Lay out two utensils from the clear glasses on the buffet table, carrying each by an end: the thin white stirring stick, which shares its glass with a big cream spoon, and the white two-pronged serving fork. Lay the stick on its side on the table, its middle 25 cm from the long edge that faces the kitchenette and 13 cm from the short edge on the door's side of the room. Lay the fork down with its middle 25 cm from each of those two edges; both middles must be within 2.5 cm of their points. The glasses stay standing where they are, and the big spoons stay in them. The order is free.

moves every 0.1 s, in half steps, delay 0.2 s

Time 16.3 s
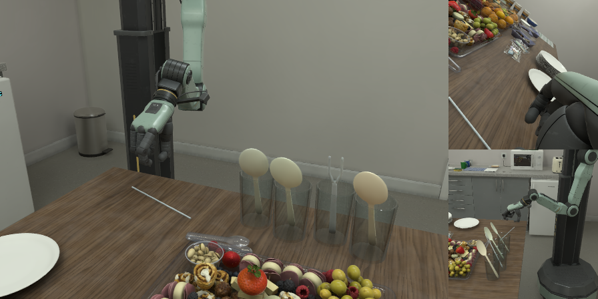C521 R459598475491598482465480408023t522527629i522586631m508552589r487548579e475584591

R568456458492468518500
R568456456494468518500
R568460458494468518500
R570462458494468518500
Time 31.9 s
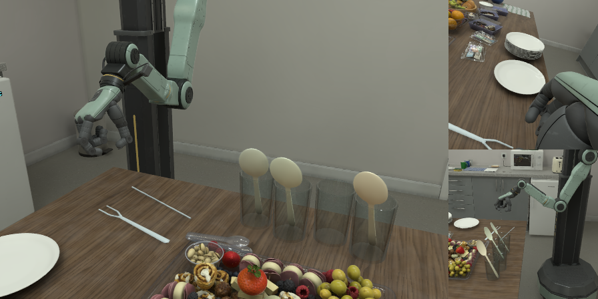C521 R431589468524595480434500425024t522526629i522587630m508552589r487549580e461577576

hold
hold
hold
hold
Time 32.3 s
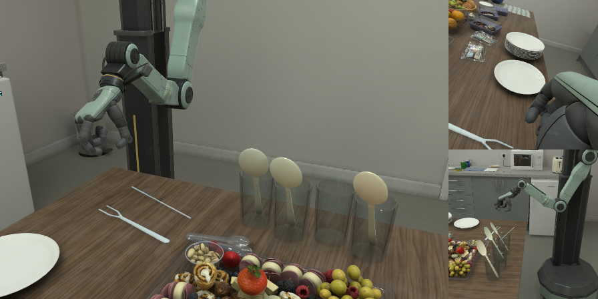C521 R431589468524595480434500425024t522526629i522587630m508552589r487549580e461577576

done
